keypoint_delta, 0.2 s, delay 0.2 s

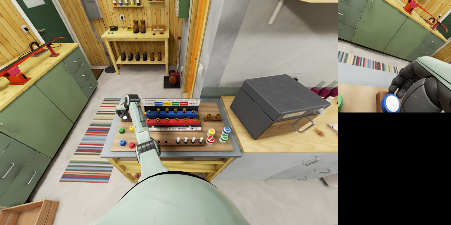R -342 746 603, -2 100 2, -85 -2 52, 41, tips 20 25 148, 31 85 150, 8 86 150, -13 48 80. Base. Head 7 49. Camera 1680, 0 75 66, 100 0 0

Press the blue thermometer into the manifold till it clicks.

R500504500482499510517500489t500502500i500493500m500492500r500500500 B500500500 E500500
